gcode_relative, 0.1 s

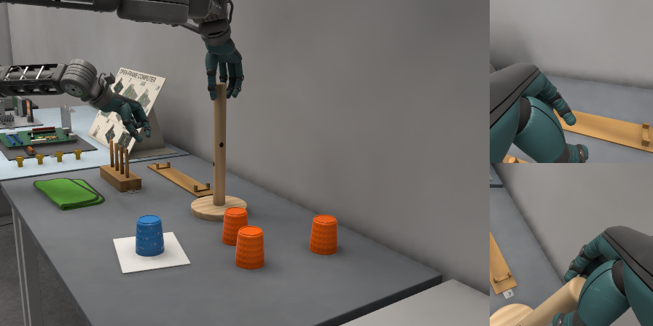R 635 -77 1095, -4 1 -100, 84 54 -3, 39, tips 15 20 124, 21 74 125, 4 74 125, -13 74 122. L 545 166 956, 32 -34 -88, -81 -58 -8, 15, tips 15 -26 124, 16 -68 125, 6 -44 74, -10 -40 66. Base. Camera 7 -1094 1262, 55 79 -27, 82 -56 2

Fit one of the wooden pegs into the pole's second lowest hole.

T1 G91 G1 X-0.1 Y-0.1 Z-0.3 A-0.1 B0.1 C8.4 S38.8
T2 G91 G1 X-8.5 Y9.1 Z1.3 A-1.3 B-0.4 C3.6 S15.4
